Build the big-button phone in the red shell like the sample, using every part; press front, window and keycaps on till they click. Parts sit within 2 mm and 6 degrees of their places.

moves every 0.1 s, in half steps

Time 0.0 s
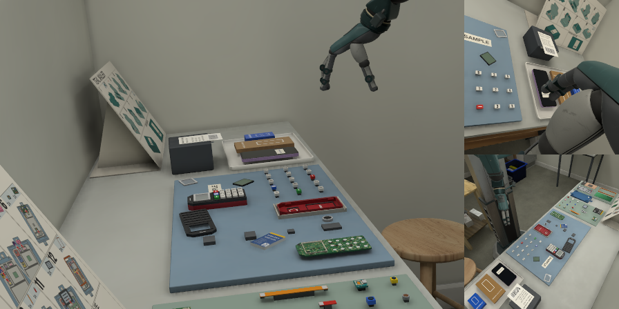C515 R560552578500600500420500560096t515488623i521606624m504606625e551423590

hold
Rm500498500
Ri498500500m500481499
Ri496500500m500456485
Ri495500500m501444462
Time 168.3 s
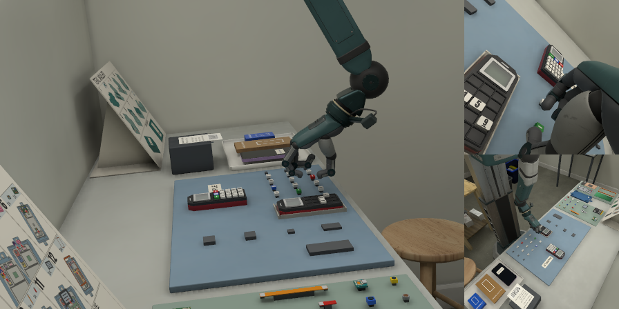C515 R532594550493600507401492508015t517525607i517567608m506544574e534462553

R508500610510524495500
R508500610510522495500
R509502609510522495500
R508508602507520495500
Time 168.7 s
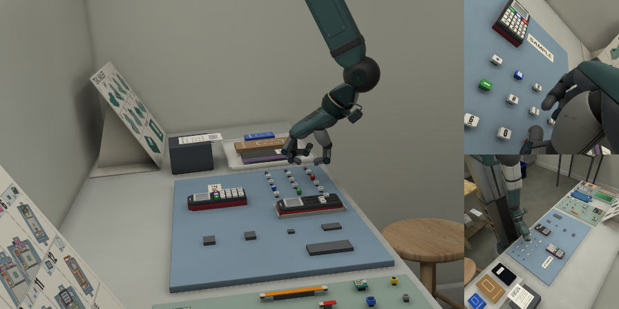C515 R534594571497599513403494523014t517526607i517567608m506544574e539460574

R507518587507516495500
R506530562506510497500
R505538537503506497500
R504534517
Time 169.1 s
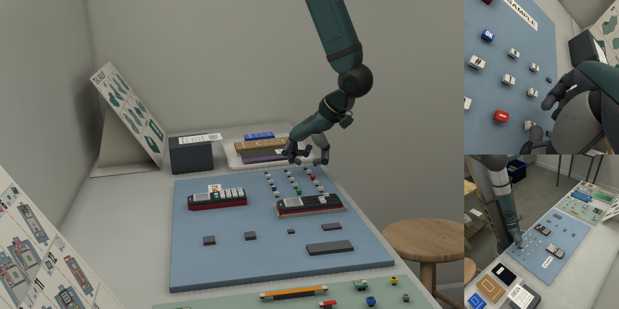C515 R536601587502599517406496533014t517526607i517567608m506544574e545463583

R503528506
R500516503
hold
hold
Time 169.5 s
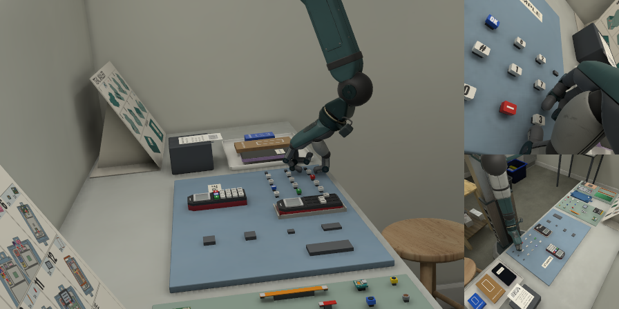C515 R536604588502598517406496533014t517526607i517567608m506544574e546467584

hold
Rt500503500i500495500
hold
hold
Rt501503500i501495500
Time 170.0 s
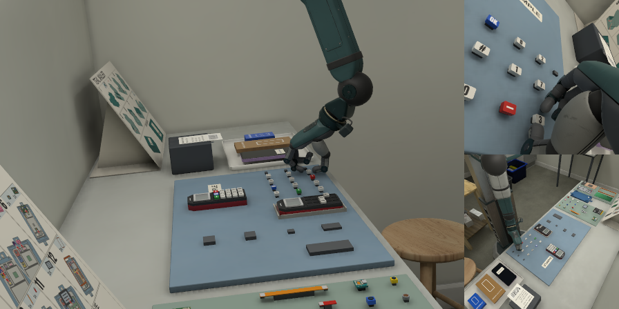C515 R536604588502598517406496533009t517529607i518563608m506543574e546467584

Rt500503500i500495500
Ri501495500
Rt500503500i501495500
Rt500503500i501495500
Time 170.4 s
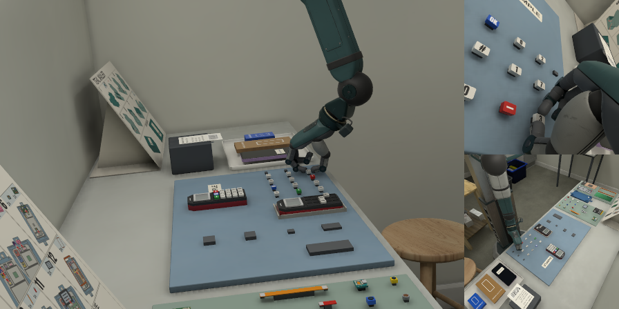C515 R536604588502598517406496533003t518533607i519557608m506543574e546467584

Rt500503500i500495500
Rt500500499i500499499
Rt500500498i500498498
Rt501503498i501496497m501500497
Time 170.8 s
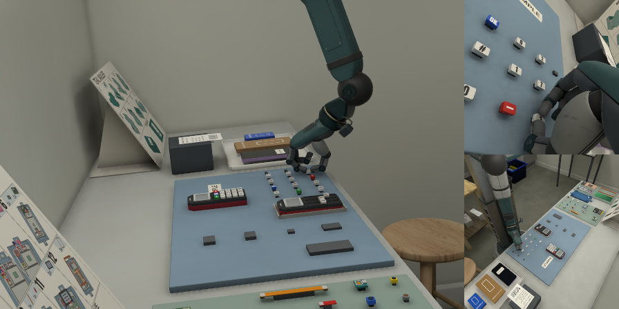C515 R536604588502598517406496533001t517533606i519556608m506543574e546467584

Rt501505498i501495497
Rm500500497
R501492499t500505498i501494498m500500497
R500480497m500500497
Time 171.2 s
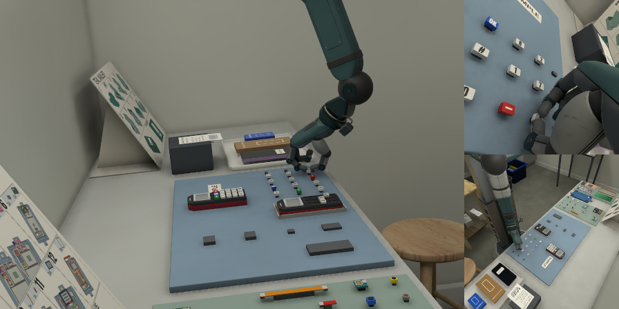C515 R536603588502598517406496533000t518534606i519555608m506544570e546466584

R499468486499498501500m500500497
R498458463497494500500t500506497i501494496m500500497
R496462436494490500500
R493478413492484500500m500500497
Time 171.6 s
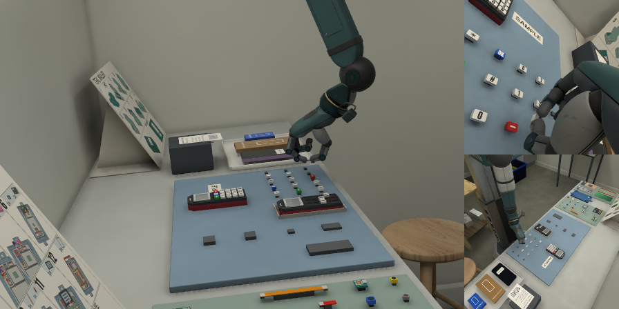C515 R536596580501599515404496529000t518534606i519555608m506544567e542459579

R492492398492480500500
R492498393490480502500
R492500390489478501500m500501498
R490500389490476499500
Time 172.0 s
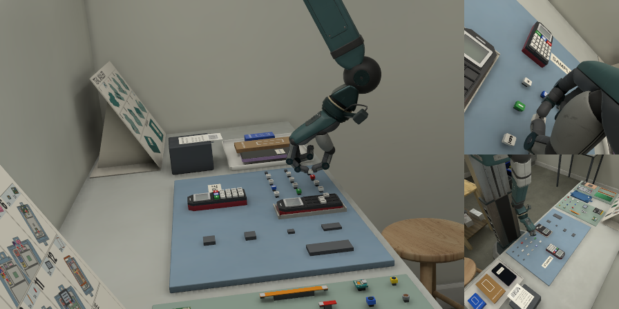C515 R533595555499600507401498512000t518534606i519555608m506544564e535459560

R491504394490478499500
R491508403491480498500
R495514425491484498500
R497522456496492499500
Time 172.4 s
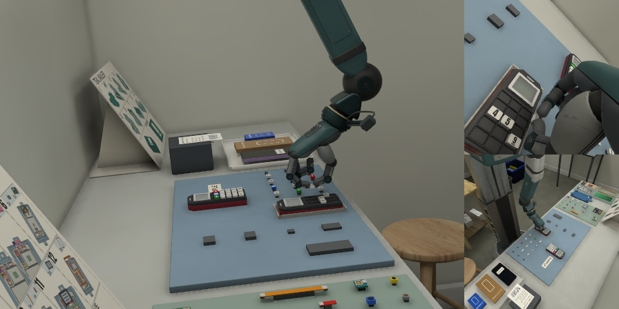C515 R532596538499600502400499499000t518534606i519555608m506545563e533460541

R499520480
R500510494
R500502497500500500500
hold
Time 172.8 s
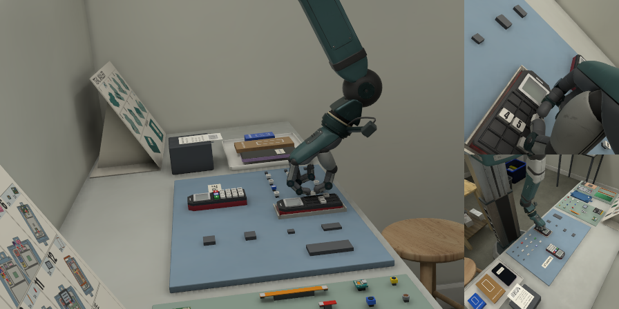C515 R531599535500600501400500498000t518534606i519555608m506545563e533463539

hold
R501506501
R501512501
hold
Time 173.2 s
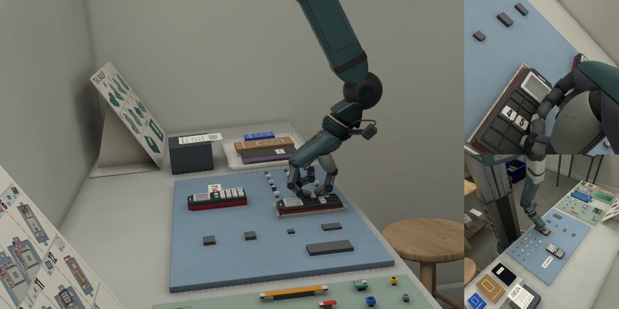C515 R532601535500600501400500498001t518534606i519555608m506545563e533464539

R501502499
hold
hold
Rt500504498i501495497
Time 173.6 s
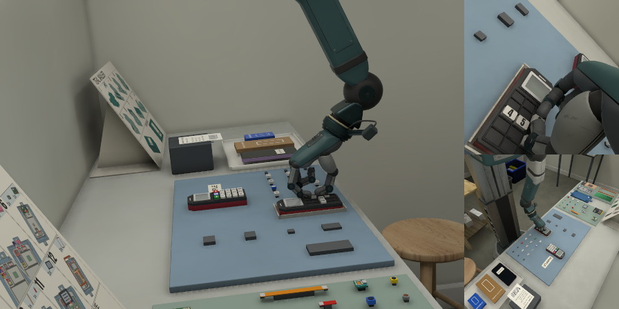C515 R532601535500600501400500498000t518534606i519555608m506545563e533464539

Rt500501499i500498499
Rt500499500i500501500
Rt500496500i500503500
Rt500494500i500506500
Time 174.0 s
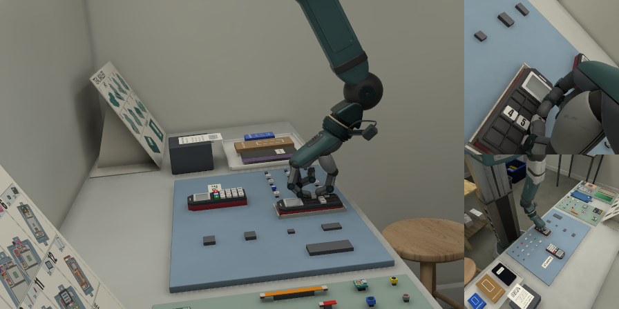C515 R532601535500600501400500498002t518533606i519556608m506545563e533464539

Rt500493502i499510500m500499505
Rt500497500m500500506
Rm500500506
Rm500500506
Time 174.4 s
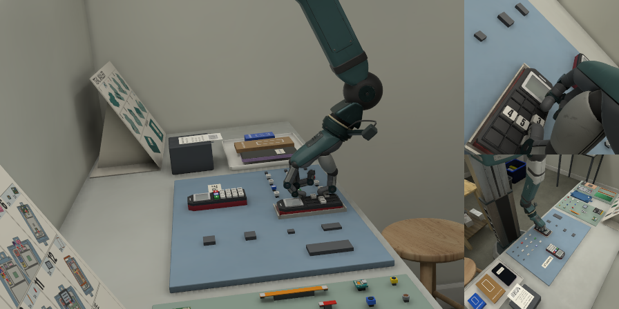C515 R532601535500600501400500498011t518528606i518565608m506544569e533464539

R500500500m500499505
R500498500
R500496500m500500502
R499492501
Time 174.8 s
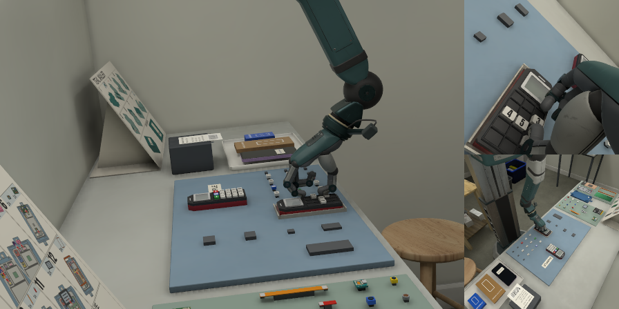C515 R532600535500600501400500498011t518528606i518566608m506543574e533464539

R499488501
R496488499500500503500
R489492498499500510500
R483498498499502513500
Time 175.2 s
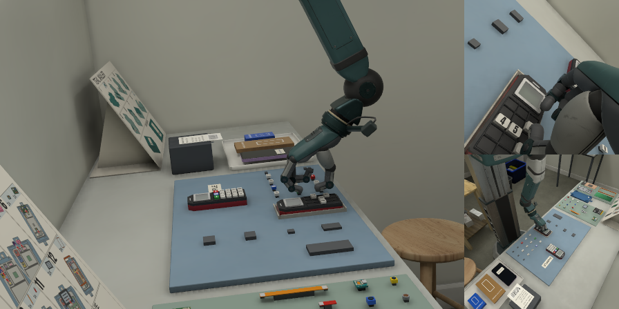C515 R530598535495600500400495498011t518528606i518566608m506544574e533463539

R483504498498502511500
R487510499499500507500
R493516499500500506500
R499524499500500503500
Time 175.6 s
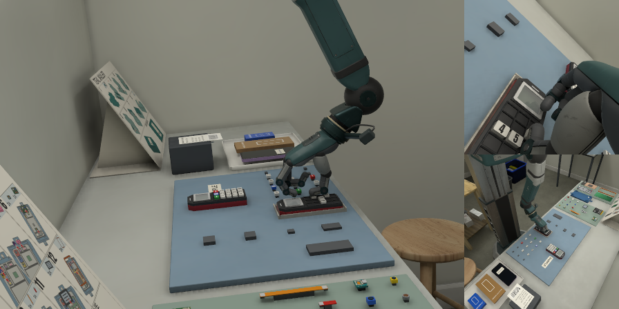C515 R527600535490599500401490498011t517529605i518566608m506544574e534467539

R501526501
R500530500
R497530500t501497505
hold
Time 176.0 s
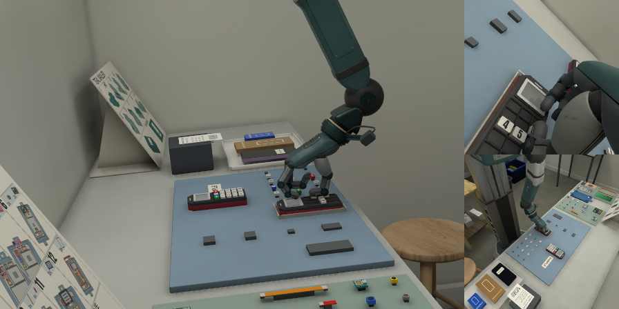C515 R528601535492600500400492498008t517531602i518566608m506544574e534467539

Rt501495506
Rt501495507i499500500
R496526499t501492508i499502500
R496516499t501491508
R497502500t501490509
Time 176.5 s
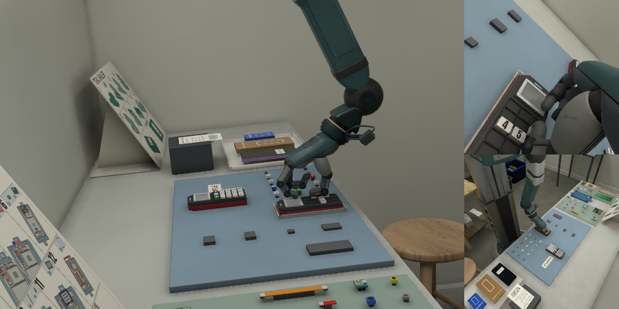C515 R528601535492600500400492498009t517531603i517567608m506544574e534467539

R497484503t501490508
R500468508500502503500t500491506
R500468533501508501500t500496501
R496480558503514500500t499504497
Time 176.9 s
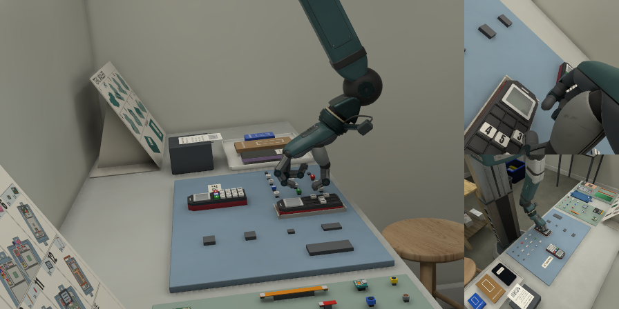C515 R527595538491600501400491501020t518521611i517568608m506544574e533462542

R492492580506518500500t499506496
R492496595507520498500t499505496
R492498604507522495500
R492500604507522495500
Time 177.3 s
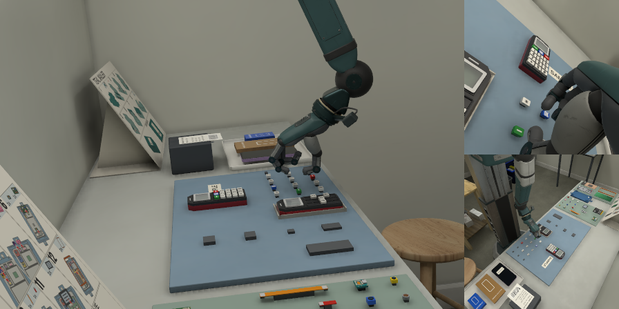C515 R526594555493600506401492514015t517526607i517568608m506544574e535459559

R492500604507520495500
R494502602505518494500
R494510592505516494500
R495520580504512496500
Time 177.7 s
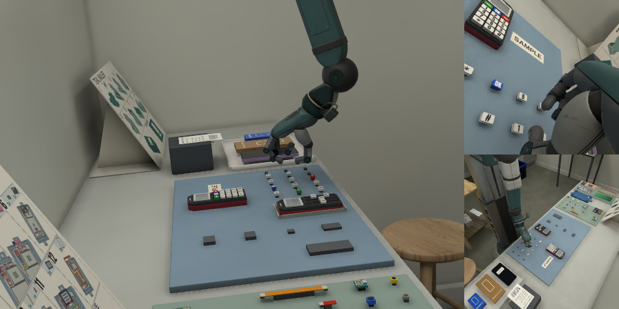C515 R524595579498599511405495529014t517526607i517568608m506544574e540457575

R498530555503508497500
R500538530503504500500
R501534514
R500526506501500499500
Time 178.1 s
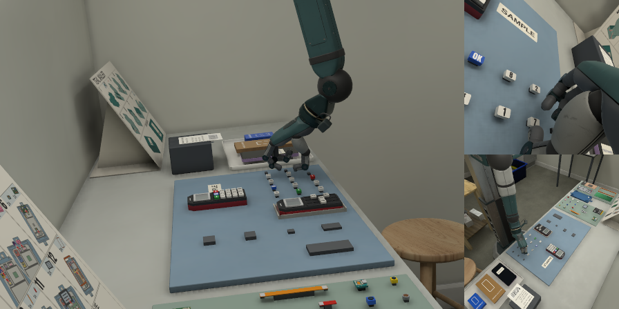C515 R524602587500599513406496533014t517526607i517568608m506544574e543464579

R501514501
R500504500500500500500
hold
hold
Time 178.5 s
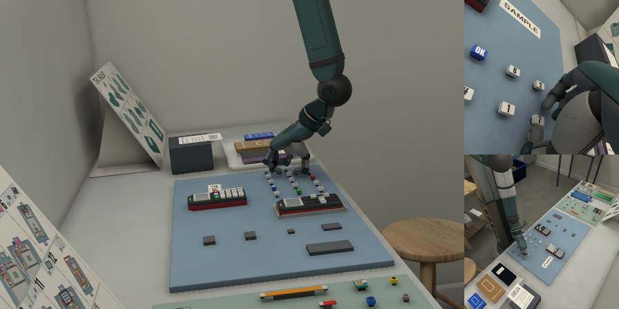C515 R524604587500599513406496533014t517526607i517568608m506544574e543465579

Rt501503500i501495500
hold
Ri501495500
Rt500503500i500495500
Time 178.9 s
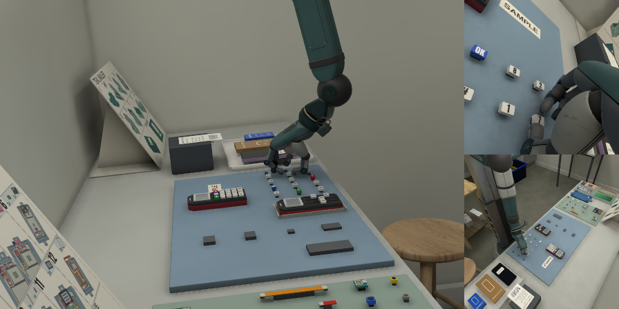C515 R524604587500599513406496533009t518529607i518563608m506544574e543465579

Ri500495500
Rt500503500i500495500
Rt500503500i501495500
Rt500503500i501495500
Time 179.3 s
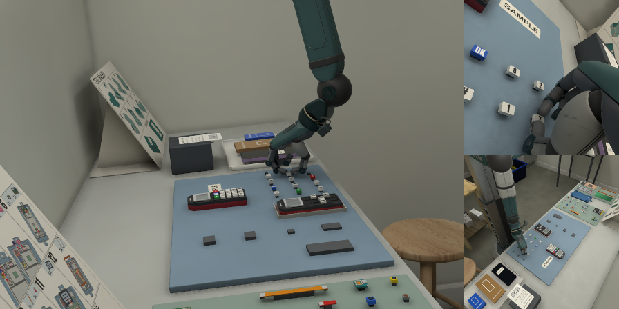C515 R524604587500599513406496533002t518533607i519557608m506544574e543465579

Rt500503500i501495500
Rt500500499i500499499
Rt500501498i500498498
Rt501503498i501496497m500500497
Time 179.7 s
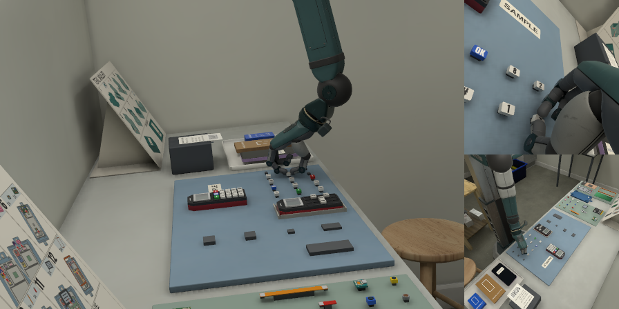C515 R524604587500599513406496533001t517534606i519555608m506544574e543465579

R500498500i501497498
R501488499t501504499i501496498m500500497
R501476496i500495498m500500497
R506462478497498500500t500505498i500494498m500500497
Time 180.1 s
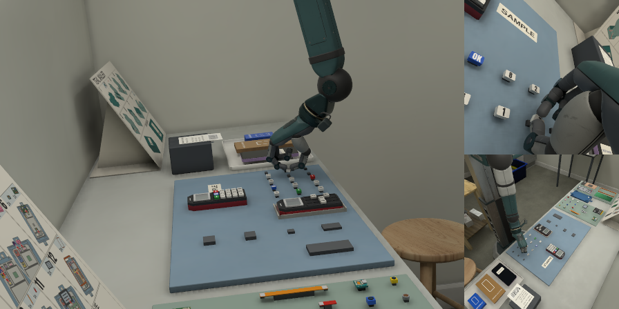C515 R524600586500599512406496533000t518534607i519555608m507544570e543462579

R513458455496496502500t500506497i501494497m500500497
R518470430493492502500
R521486411492488500500i501494497m500500497
R524496403492486500500
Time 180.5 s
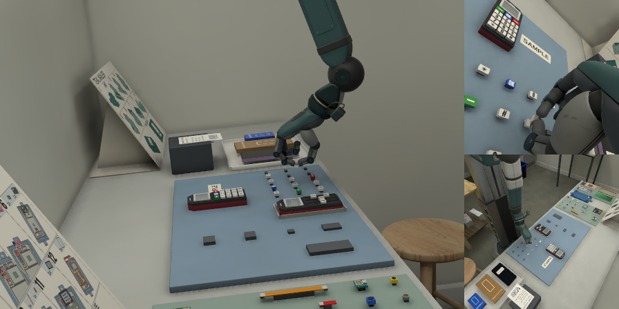C515 R528595572499600508404497527000t518534607i519554608m507544567e538457571

R525500398490484502500
R526500397490484502500t500507496m500500497
R526500397490482499500
R525502395490480499500
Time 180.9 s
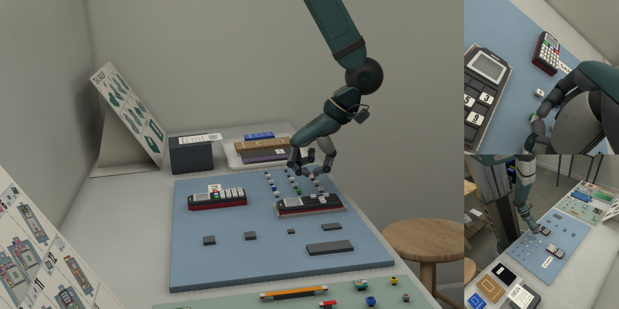C515 R534595548498600500401498513000t517534607i519555609m507544564e534460554

R523502397490478499500m500501499
R522506407491478498500
R519512420494482497500
R513518447496488499500
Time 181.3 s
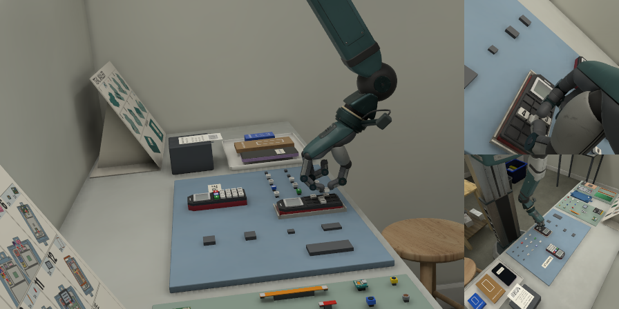C515 R538597529499600495400499499001t517534607i519555609m507545563e533462535

R506520473497494500500
R502514489
hold
hold
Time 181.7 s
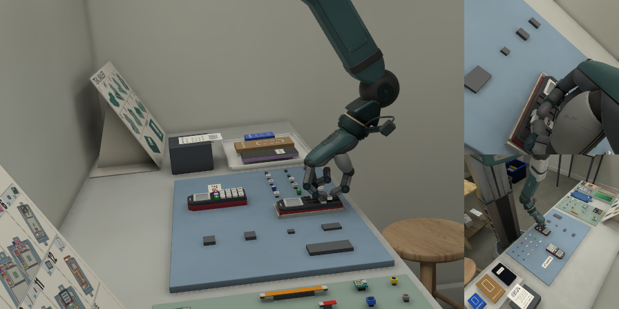C515 R539599527499600494400499497001t517534607i519555609m507545563e534465531

hold
R500504500
R500508500
R501506501
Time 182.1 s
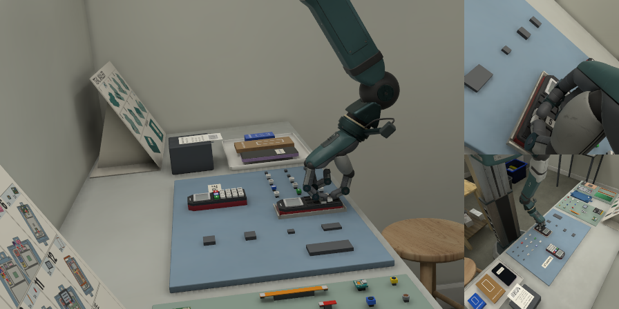C515 R539600527499600494400499497001t517534607i519555609m507545563e534466531

hold
hold
Rt501505498i501495497
Rt500502499i500498499
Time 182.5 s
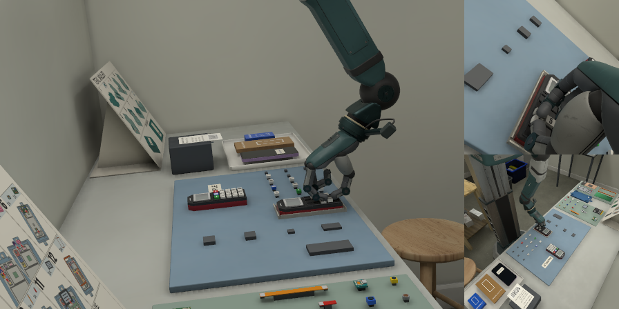C515 R539600527499600494400499497001t517534607i519555609m507545563e534466531

Rt500499500i500501500
Rt500497500i500503500
Rt500494500i499506500
Rt500493501i499511499m500499505
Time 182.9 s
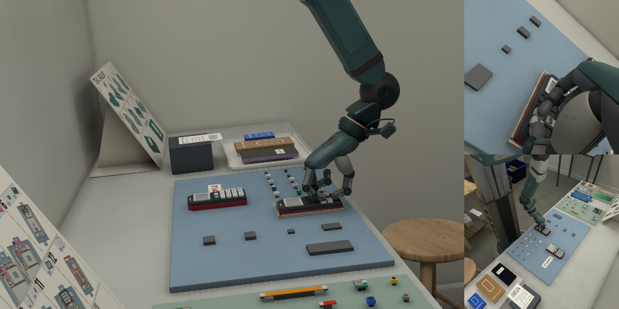C515 R539600527499600494400499497007t517530607i518559609m507545563e534466531

Rt500497500m500498507
Ri499505499m500499509
hold
Rm500501504
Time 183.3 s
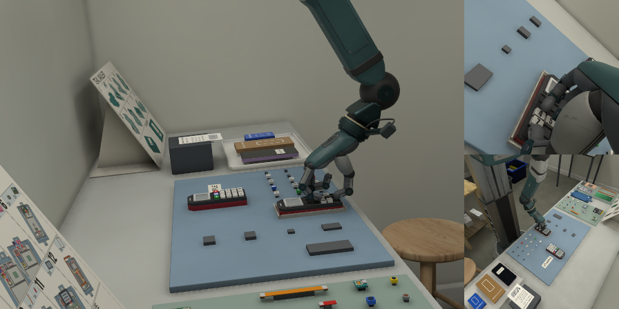C515 R539600527499600494400499497011t517528607i517566608m507543572e534466531

R500498500
R500496500m500500502
R500492500
R497492500
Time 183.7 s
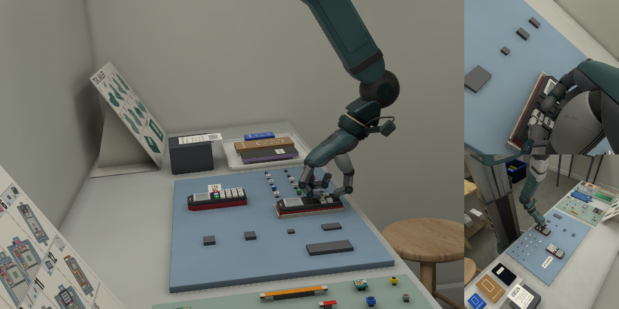C515 R539599527499600494400499497011t517528607i517566608m507543574e534466531

R496492499500498503500
R491494498502494507500
R487498496505492510500
R486500498505492513500
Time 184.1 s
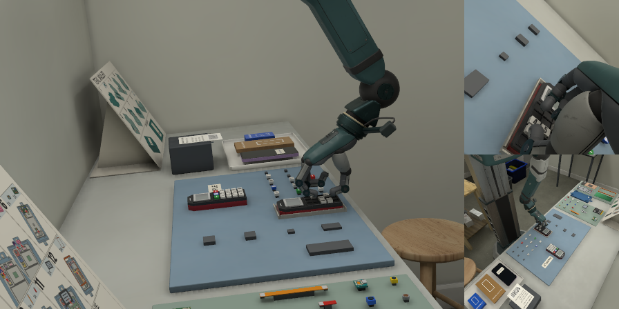C515 R537598527495600496400495494011t517528607i517566608m507543574e534465531

R487500496505492513500
R491506498503494508500
R494510500503496506500
R497518500
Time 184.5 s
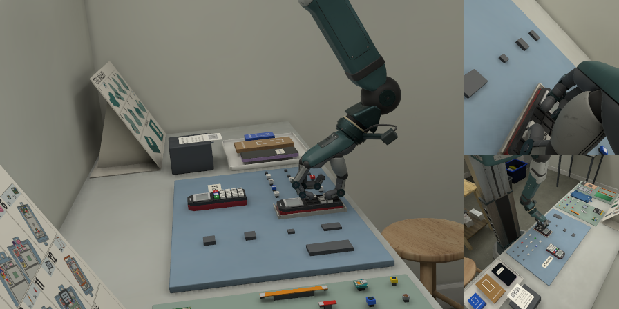C515 R534600526488599499401488488011t517528607i517566608m507543574e535469530

R500524500
R500526500
R497530500
R496528499t501497505
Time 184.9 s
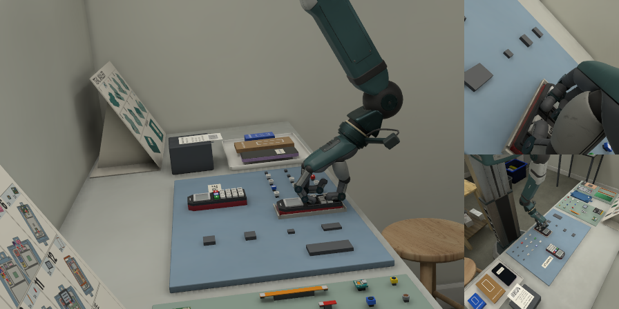C515 R535601527489599499401489488008t517532601i517566608m507543574e535471530

R493526499t501495507
Rt501494508
Rt501493509
R493522499t501491509i500502500
R493512499t501490509
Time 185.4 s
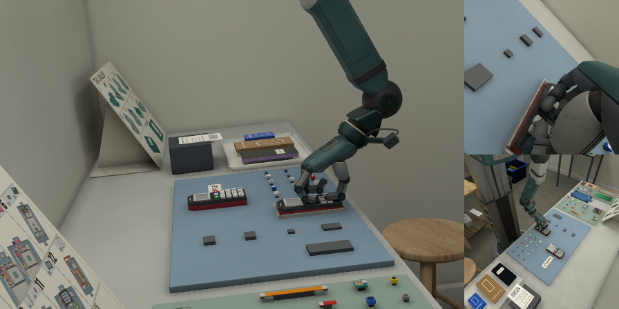C515 R535601527489599499401489488008t517531601i517566608m507543574e535470530

R494500500t501489509
R496482502t501490509
R498468509500504503500t500490507
R490468532501510501500t500498502
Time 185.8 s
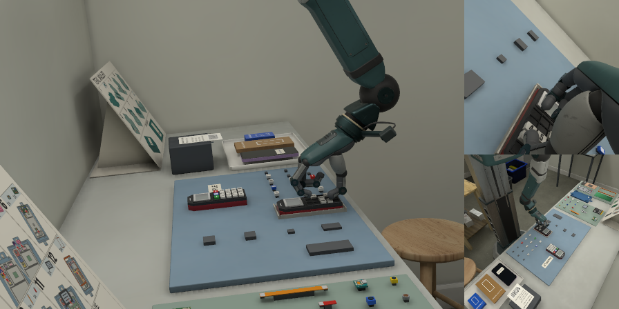C515 R534597527489599499401489489020t518521611i517567608m507543574e534466531

R479480556503516500500t499505496
R468492577503522497500t499507495
R463498591503526497500
R464498597504524496500
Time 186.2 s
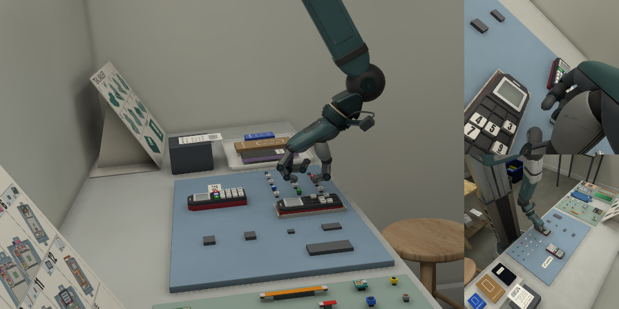C515 R528594543490600502401490505015t517526607i517568608m507543574e533461546

R464498597504522496500
R462500598504522496500
R464500599504520496500
R464500599504518496500
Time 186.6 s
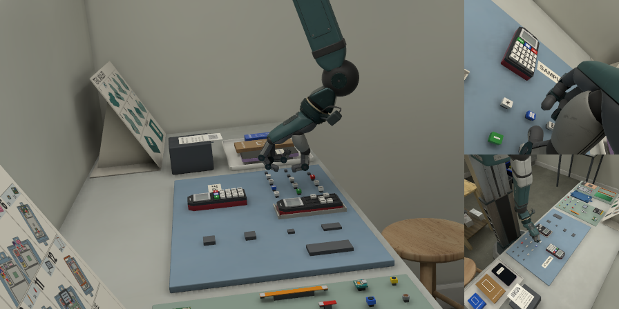C515 R521594561494600506402493519014t517526607i517568608m507543574e535457563

R466502596503518497500
R470508586503514497500
R475520572503510497500
R484530550501508499500
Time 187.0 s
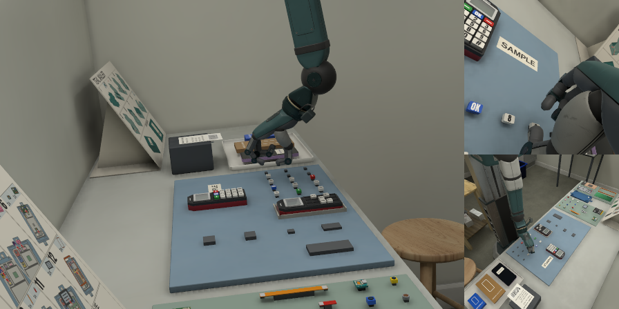C515 R513597582498600508405496531014t517526607i517568608m507543574e539457574

R490536529
R496534513
R502526504
R501514501500500500500
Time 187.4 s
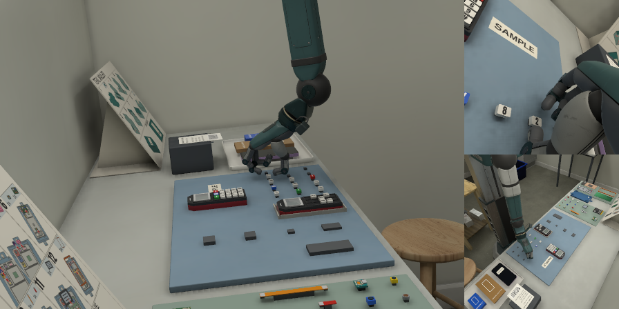C515 R512603586499600509406496533014t517526607i517568608m507543574e541464576

hold
hold
hold
Rt500502499i500495500
hold
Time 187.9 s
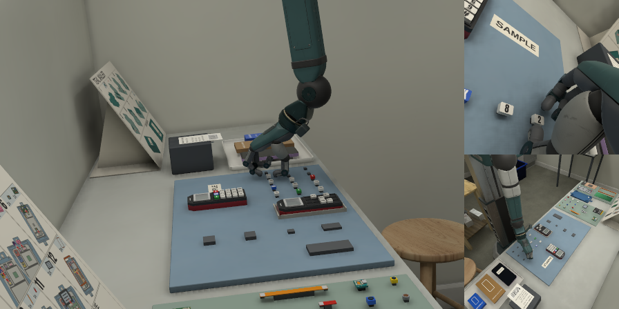C515 R512604586499600509406496533013t517527607i517567608m507543574e541465576

Rt501502500
Rt501503500i501495500
Ri501495500
Rt500503500i501495500
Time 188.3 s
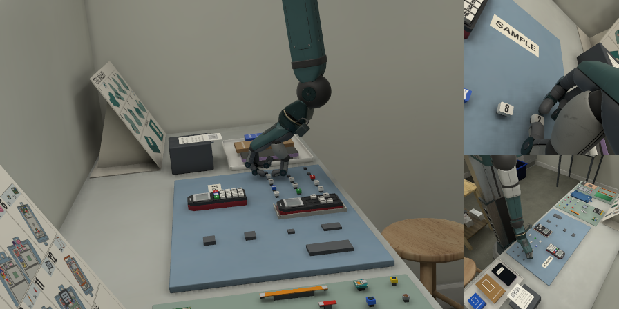C515 R512604586499600509406496533006t518531606i518559608m507543574e541464576

Rt500503500i500495500
Rt500503500i500495500
Rt500504500i500495500
Rt500504500i501495500
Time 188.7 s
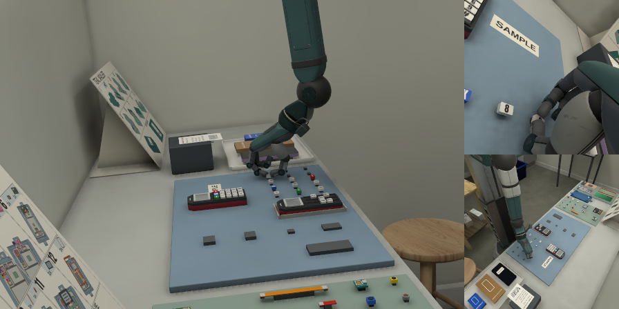C515 R512604586499600509406496533001t518534607i519555609m507543574e541464576

Rt500500499i500499499
Rt500502498i501497497m500500498
Rt500504497i501495496m500500497
Rm500500497
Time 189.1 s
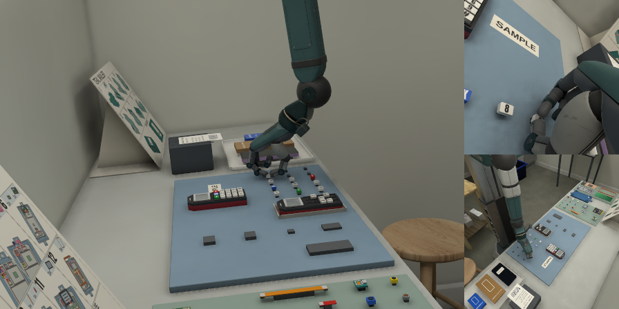C515 R512604586499600509406496533000t518534606i519555608m507544572e541464576

R500494500t500505498i501494497m500500497
R500482500m500500497
R504470490m500500497
R513460471497496500500m500500497
